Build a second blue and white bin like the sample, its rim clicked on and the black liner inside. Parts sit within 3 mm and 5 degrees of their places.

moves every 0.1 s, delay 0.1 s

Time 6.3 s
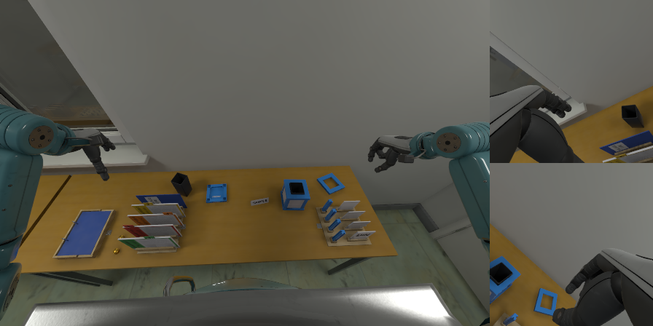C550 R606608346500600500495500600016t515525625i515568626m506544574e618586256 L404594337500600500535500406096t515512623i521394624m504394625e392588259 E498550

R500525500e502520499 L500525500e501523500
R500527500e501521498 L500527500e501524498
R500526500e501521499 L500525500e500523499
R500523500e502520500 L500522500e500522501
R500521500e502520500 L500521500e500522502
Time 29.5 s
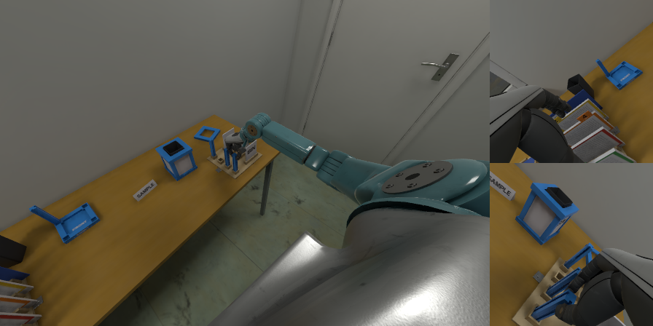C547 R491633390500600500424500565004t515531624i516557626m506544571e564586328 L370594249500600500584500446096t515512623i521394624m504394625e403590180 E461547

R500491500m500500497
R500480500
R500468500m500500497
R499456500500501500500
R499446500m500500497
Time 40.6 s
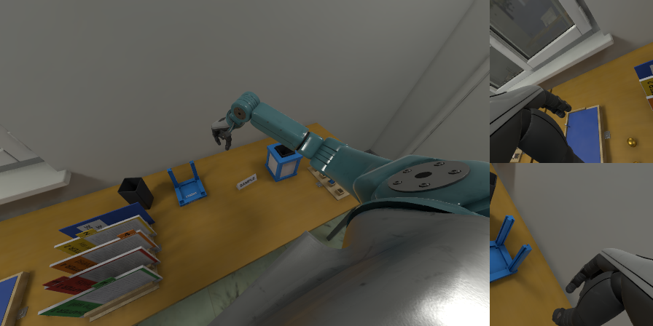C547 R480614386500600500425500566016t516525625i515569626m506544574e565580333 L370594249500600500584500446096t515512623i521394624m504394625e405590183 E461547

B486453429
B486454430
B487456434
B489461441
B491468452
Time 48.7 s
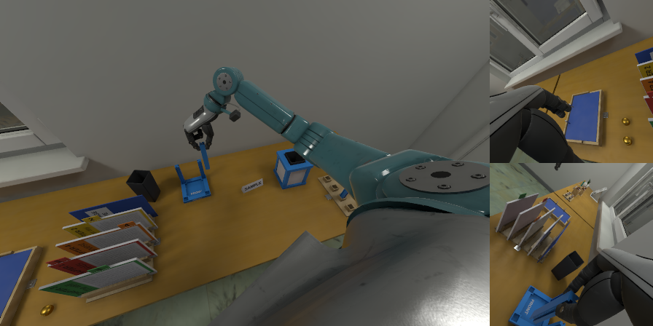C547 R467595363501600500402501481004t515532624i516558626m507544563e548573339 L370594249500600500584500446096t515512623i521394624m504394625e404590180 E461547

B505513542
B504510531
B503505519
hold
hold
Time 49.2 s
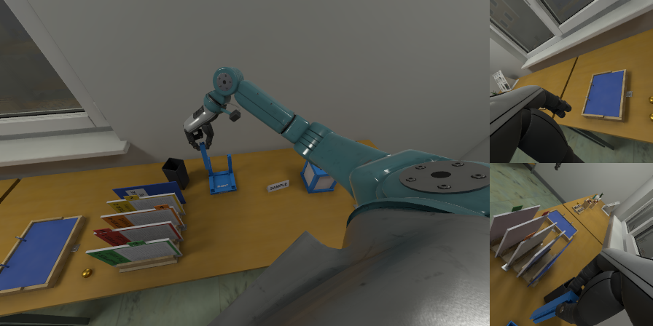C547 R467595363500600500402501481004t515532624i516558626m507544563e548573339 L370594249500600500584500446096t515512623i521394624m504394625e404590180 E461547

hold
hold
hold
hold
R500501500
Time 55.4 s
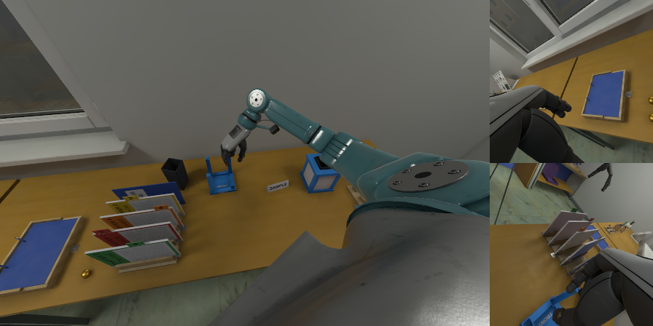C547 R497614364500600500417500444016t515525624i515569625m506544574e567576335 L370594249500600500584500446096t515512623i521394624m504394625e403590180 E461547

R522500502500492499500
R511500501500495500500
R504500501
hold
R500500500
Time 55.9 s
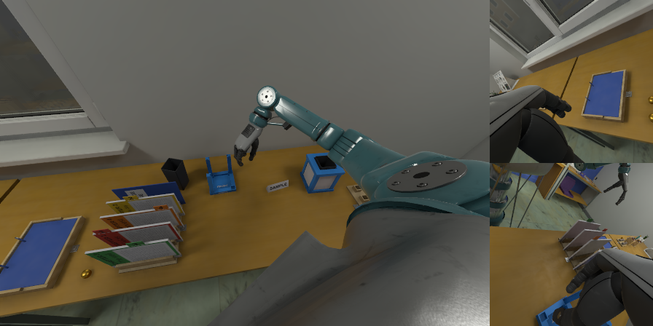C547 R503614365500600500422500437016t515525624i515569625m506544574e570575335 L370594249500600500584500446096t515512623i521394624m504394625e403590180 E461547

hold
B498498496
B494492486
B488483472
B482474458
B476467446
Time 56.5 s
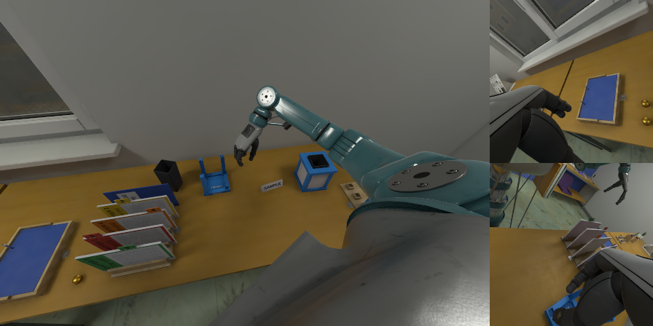C547 R503614365500600500422500437016t515525624i515569625m506544574e575575334 L370594249500600500584500446096t515512623i521394624m504394625e405590182 E461547

B472462437
B469459431
B467457429
B468458430
B470461433
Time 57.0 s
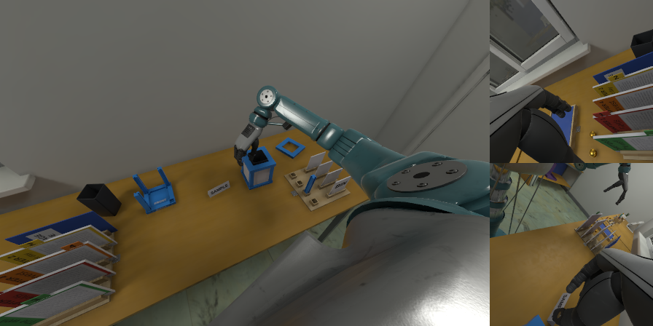C547 R503614365500600500422500437016t515525624i515569625m506544574e576575333 L370594249500600500584500446096t515512623i521394624m504394625e405590183 E461547

B473465440
B478470450
B484477462
B490486476
B496495490
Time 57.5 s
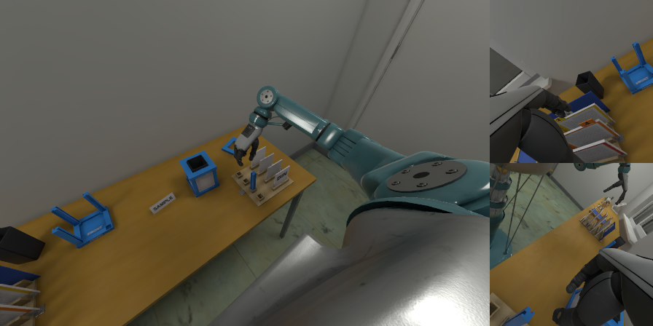C547 R503614365499600500422499437016t515525624i515569625m506544574e570575334 L369594249500600500584500446096t515512623i521394624m504394625e403590180 E461547

hold
hold
hold
hold
hold
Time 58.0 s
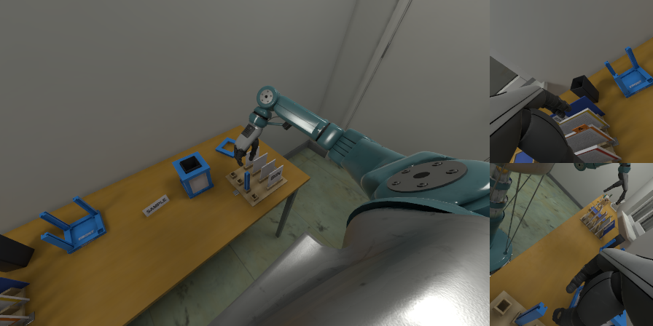C547 R503614365500600500422500437016t515525624i515569625m506544574e570575335 L370594249500600500584500446096t515512623i521394624m504394625e403590180 E461547

hold
R500505499
R501512499
R501523498
R500531497
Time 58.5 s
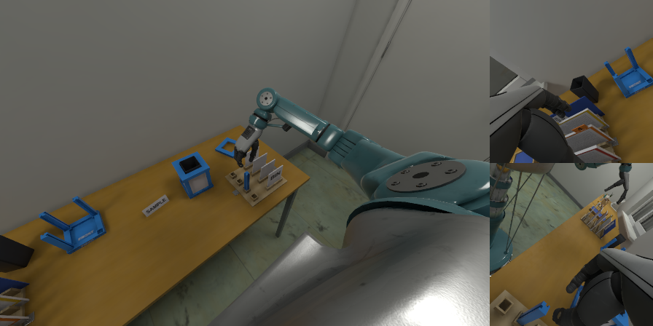C547 R503617365500600500422500437016t515525624i515569625m506544574e570576334 L370594249500600500584500446096t515512623i521394624m504394625e403590180 E461547

R500533498
R501529499
R500522499
R500515499
R500508500
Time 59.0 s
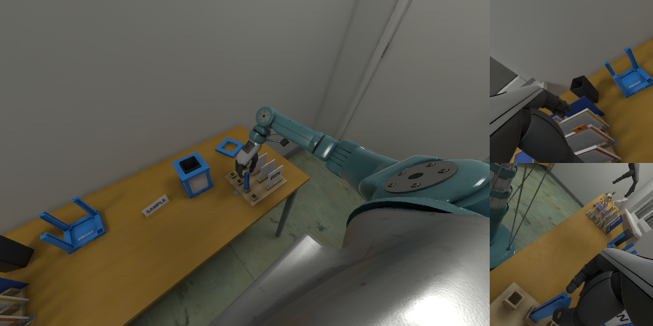C547 R503632364500600500422500437016t515525624i515569625m506544574e568581331 L370594249500600500584500446096t515512623i521394624m504394625e403590180 E461547

hold
hold
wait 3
R499500500
hold
hold
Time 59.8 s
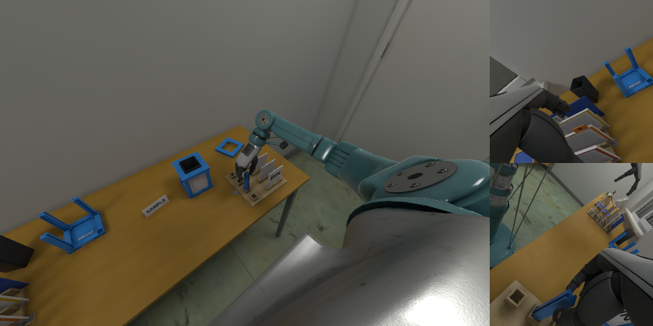C547 R503633364500600500422500437016t515525624i515569625m506544574e568581331 L370594249500600500584500446096t515512623i521394624m504394625e403590180 E461547

hold
Rt500505500i500495500
hold
Rt499505500i500495500
Rt500505500i501495500
Rt500505500i501495500
Rt500505500i500495500
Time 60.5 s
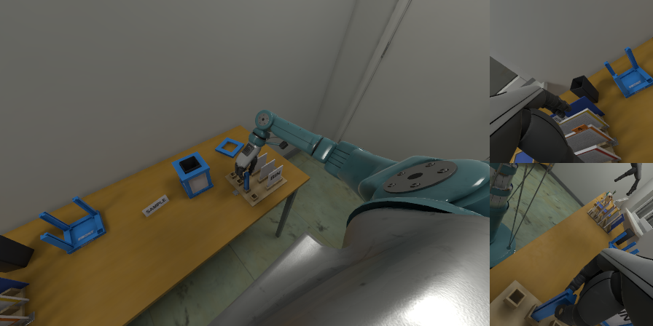C547 R503633364500600500422500437006t515532625i516562626m506544574e568581331 L370594249500600500584500446096t515512623i521394624m504394625e403590180 E461547

Rt500501499i500499499
Rt500505498i500495498m500500499
Rt501509497i502491497m500500497
Rt501510497i502490497
Rt501510497m500500497
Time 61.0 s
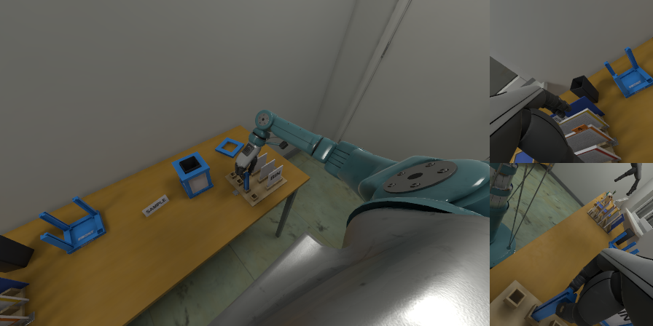C547 R503633364500600500422500437003t515534624i516560625m506544572e568581331 L370594249500600500584500446096t515512623i521394624m504394625e403590180 E461547

Ri501491497m500500497
R500496500m500500497
R500489500m500500497
R500477501
R500464501m500500497
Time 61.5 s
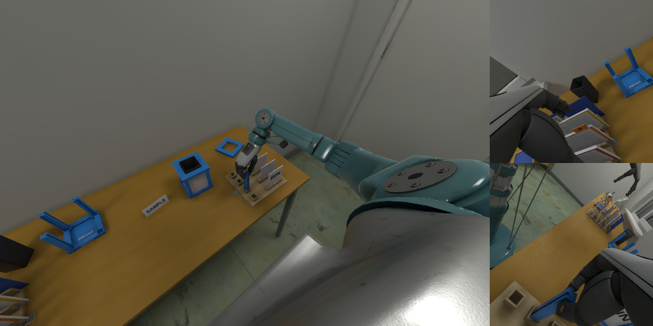C547 R503630364500600500422500437003t515534624i516560625m506544568e569580332 L370594249500600500584500446096t515512623i521394624m504394625e403590180 E461547

R499451500500501500500
R498441500500503500500m500500497
R494442500499507500500
R488450500499512500500m500501498
R481464501500520500500
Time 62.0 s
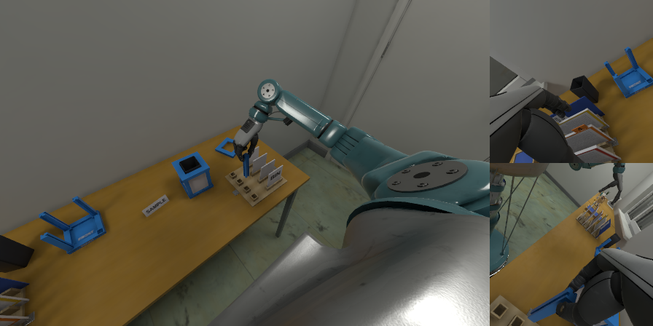C547 R501603364500600500418500443003t515534624i516560625m507544564e570572336 L370594249500600500584500446096t515512623i521394624m504394625e403590180 E461547

R474479501500527500500
R470491501499532500500
R468498501499534500500
R468500501500534500500
R468500501501534501500
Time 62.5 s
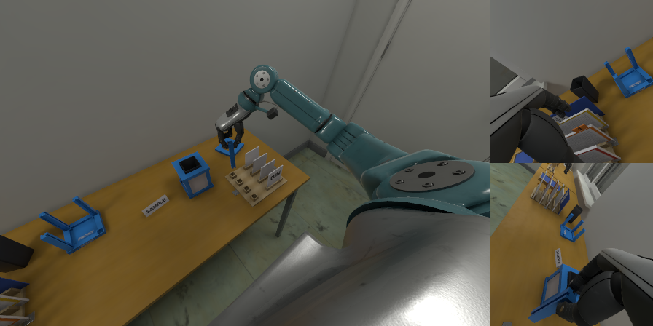C547 R487595364501600500400501492004t515534624i516560625m507545563e567573337 L370594249500600500584500446096t515512623i521394624m504394625e403590180 E461547

R468500501501534501500
R469500501500534501500
R469500501500535500500
R468500501500535500500
R468500501500534501500
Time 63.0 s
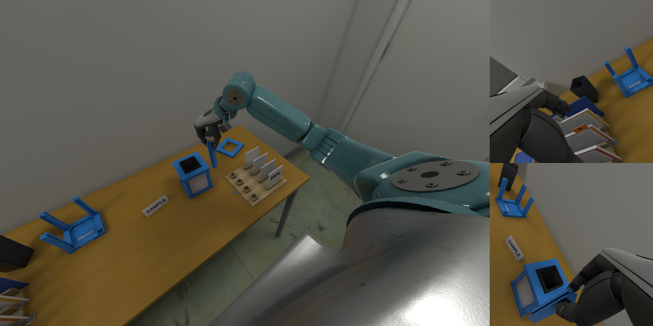C547 R470595365501600500415501552004t515534624i516560625m507545563e552577337 L370594249500600500584500446096t515512623i521394624m504394625e403590180 E461547

R469500502500534501500
R471500501501532500500
R475500501501527500500
R481500501501520500500
R488500500500513500500
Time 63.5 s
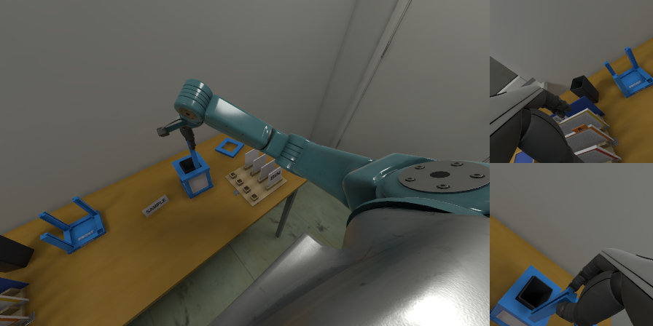C547 R455595366500600500455500589004t515534624i516560625m507545563e531578334 L370594249500600500584500446096t515512623i521394624m504394625e404590180 E461547

R494500500500507500500
R498500500500503500500
hold
hold
B502504504
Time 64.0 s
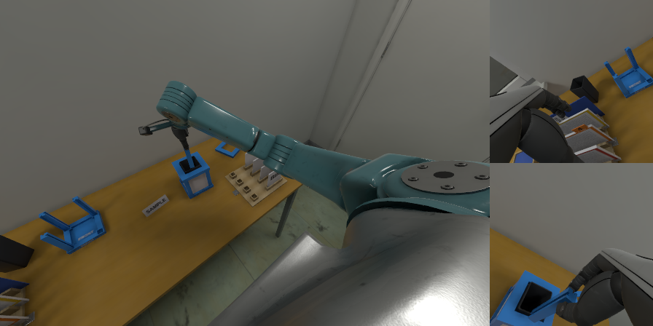C547 R453595366500600500464500593004t515534624i516560625m507545563e528577333 L370594249500600500584500446096t515512623i521394624m504394625e403590180 E461547

B505513517
B510527533
B514540549
B517549559
B519552564
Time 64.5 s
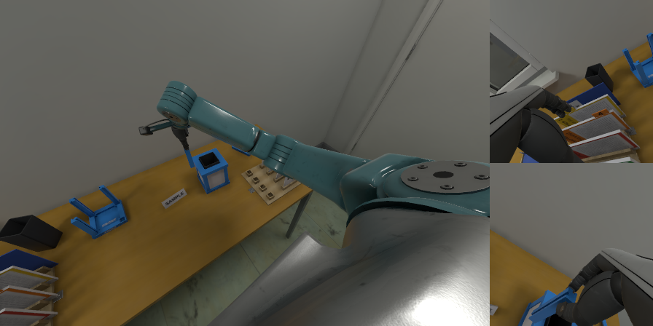C547 R453595366500600500464500593004t515534624i516560625m507545563e522577332 L370594249500600500584500446096t515512623i521394624m504394625e401590176 E461547

B518551564
B516547558
B513538547
B509526532
B504511515
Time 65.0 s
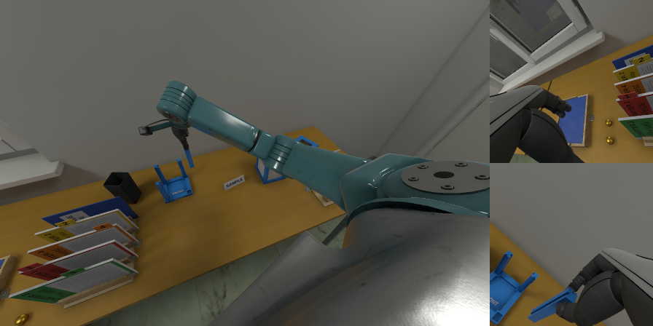C547 R453595366500600500464500593004t515534624i516560625m507545563e527577333 L370594249500600500584500446096t515512623i521394624m504394625e404590179 E461547

hold
hold
hold
hold
hold
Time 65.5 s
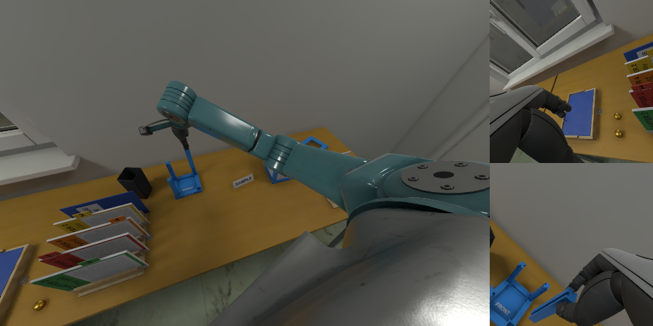C547 R453595366500600500464500593004t515534624i516560625m507545563e528577333 L370594249500600500584500446096t515512623i521394624m504394625e403590180 E461547

hold
R500505500
R500513500
R500525499501501500500
R500536500502502501500
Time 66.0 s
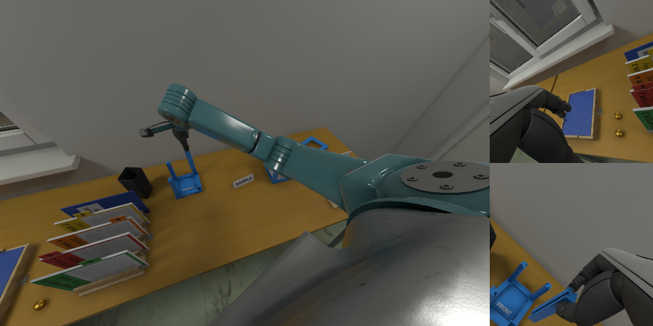C547 R453599366500600500464500593004t515534624i516560625m507545563e529580332 L370594249500600500584500446096t515512623i521394624m504394625e404590180 E461547

R500547499502503501500
R500552499
R499549499501502500500
R500542499
R500530499
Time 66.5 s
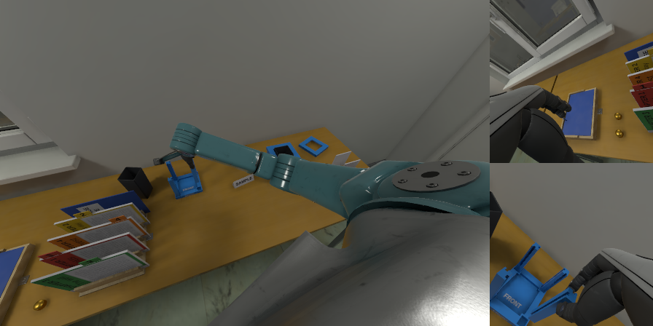C547 R452623365500600502468498595004t515534624i516560625m507545563e532589325 L370594249500600500584500446096t515512623i521394624m504394625e403590180 E461547

R500518500e503503498
R500508500
hold
hold
hold
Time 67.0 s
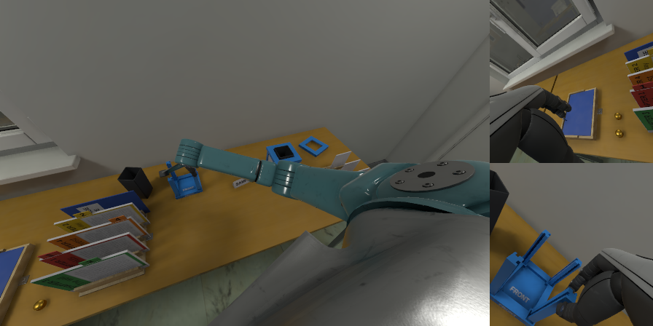C547 R453630365499600503468497595004t515534624i516560625m507545563e532590324 L370594249500600500584500446096t515512623i521394624m504394625e403590180 E461547

hold
hold
R501500500
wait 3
R499501501
R498502501
hold
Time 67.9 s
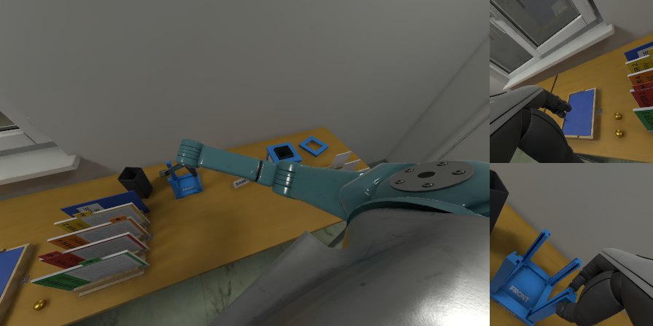C547 R453630365499600503468497595004t515534624i516560625m507545563e532590324 L370594249500600500584500446096t515512623i521394624m504394625e403590180 E461547

R499501500t502510497m500500499
R500502500
R500504500
R500505500
R500504500
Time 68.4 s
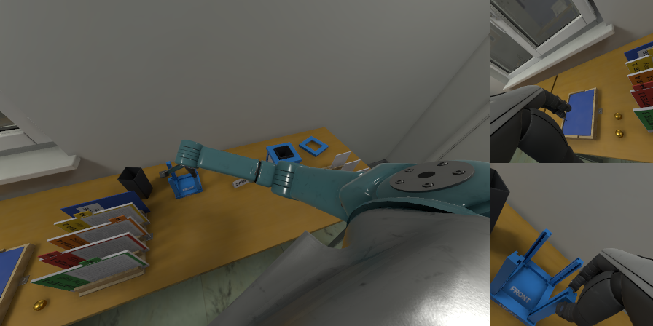C547 R452631365499600503468497595003t516534624i516560625m507545563e532590324 L370594249500600500584500446096t515512623i521394624m504394625e403590180 E461547

R500504500
R501506500
R501507500
R501508500
hold
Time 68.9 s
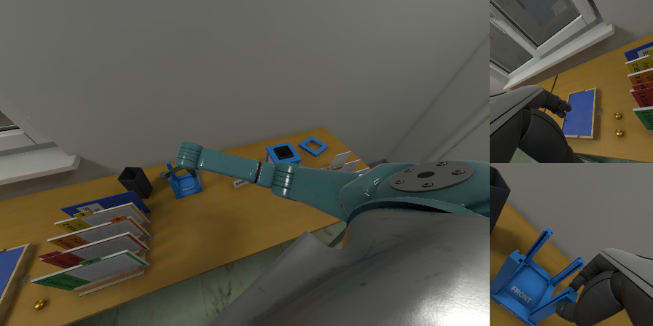C547 R452632366499600503468497595003t516534624i516560625m507545562e532590324 L370594249500600500584500446096t515512623i521394624m504394625e403590180 E461547

hold
hold
R501503500
R501498500
R501494500
R501491500
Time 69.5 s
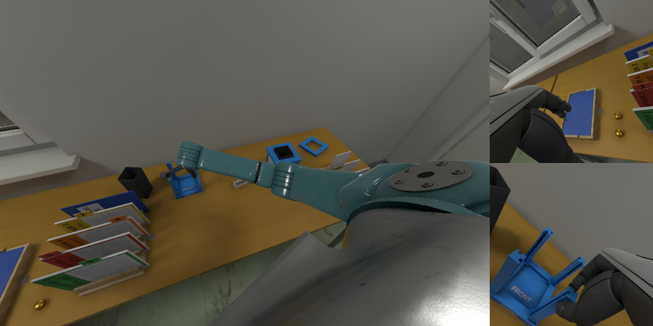C547 R452632365499600503468497595003t516534624i516560625m507545562e532590324 L370594249500600500584500446096t515512623i521394624m504394625e403590180 E461547

R500493500
hold
hold
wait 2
R501501501
R501502501
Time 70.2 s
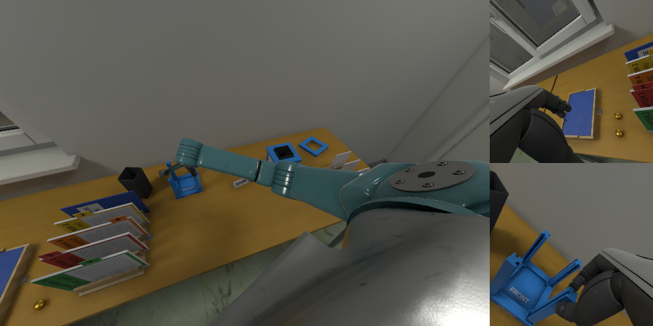C547 R452630366499600503468497595003t516534624i516560625m507545562e532590324 L370594249500600500584500446096t515512623i521394624m504394625e403590180 E461547

R501503501
R500503500
R500504500
R500505500
R500505500
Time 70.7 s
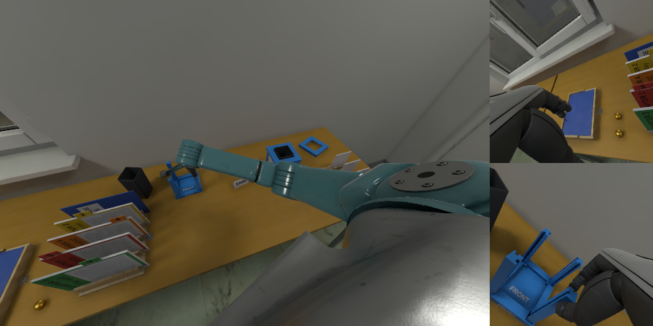C547 R453631366499600503468497595003t516534624i516560625m507545562e532590324 L370594249500600500584500446096t515512623i521394624m504394625e403590180 E461547

R500505500
R500505500
R500505500
R500504500
R500503500
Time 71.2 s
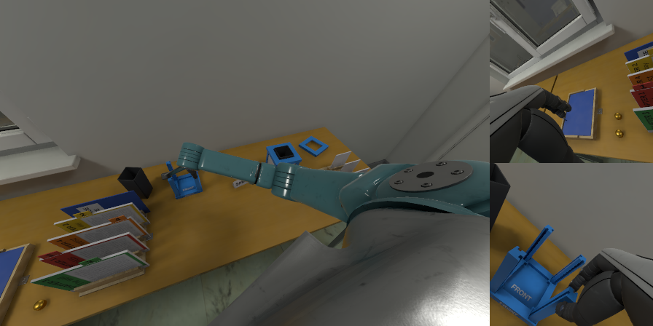C547 R453634366499600503468497595003t516534624i516560625m507545562e532591323 L370594249500600500584500446096t515512623i521394624m504394625e403590180 E461547

R500501500
hold
Rt500509497
Rt500507498i501493498
Rt500502499i500498499
Rt501500500i500501500
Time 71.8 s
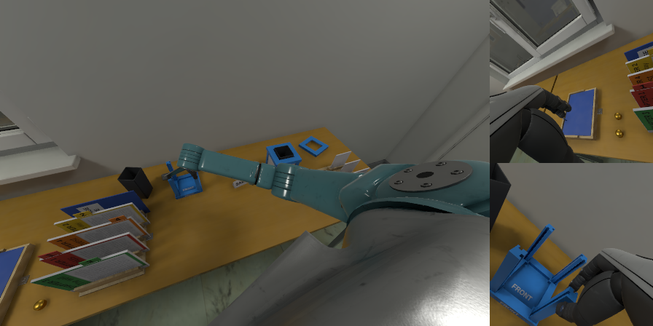C547 R452634366499600503468497595005t515533624i516560625m507545562e532591323 L370594249500600500584500446096t515512623i521394624m504394625e403590180 E461547

Rt500499500i500501500
Rt500498500i500502500
Rt500498500i500502500
Rt500494500i500506500m500500502
hold
Rm500498507
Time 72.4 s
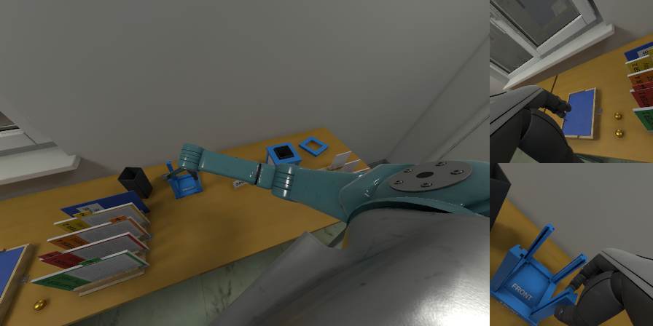C547 R453634366499600503468497595013t516528624i516567625m507545564e532591323 L370594249500600500584500446096t515512623i521394624m504394625e403590180 E461547

Rt500498500m500498508
Rm500499507
R500496500m500500505
R500491500m500500502
R500484500499500500500m500500502
